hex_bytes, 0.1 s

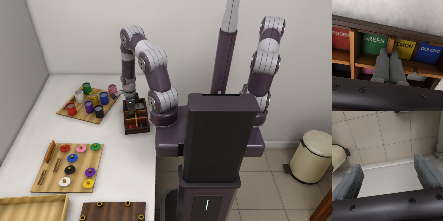R 456 960 1123, 0 100 0, -100 0 -1, 94. L -181 1025 1132, 0 100 -1, -16 1 99, 5. Base. Camera 1072, 1 67 74, 100 -1 0

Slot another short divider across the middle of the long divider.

8008008008008008000007FC7FA801800800800FEC800800800
